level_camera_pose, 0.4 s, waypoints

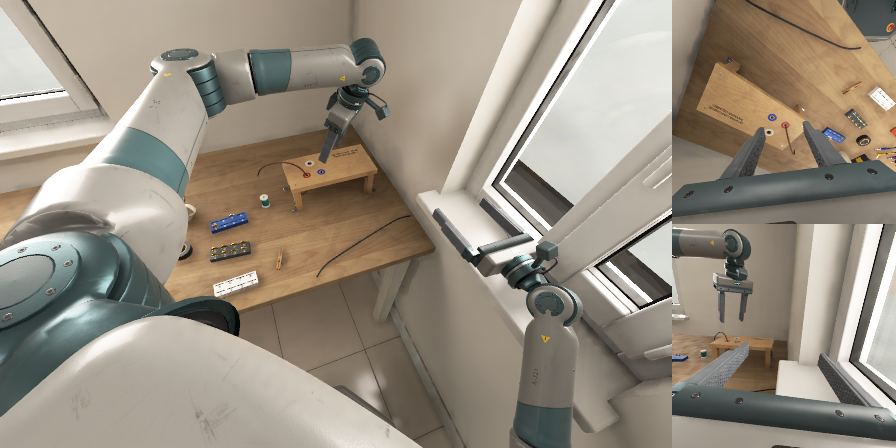R 302 491 430, -34 7 94, 94 8 33, 128. L -18 481 648, -30 94 15, -43 1 -90, 70. Camera 1490, 0 79 62, 100 0 0
R575623358466507594594508533128 L495620412470594515457501410070

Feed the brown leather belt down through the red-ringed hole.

done
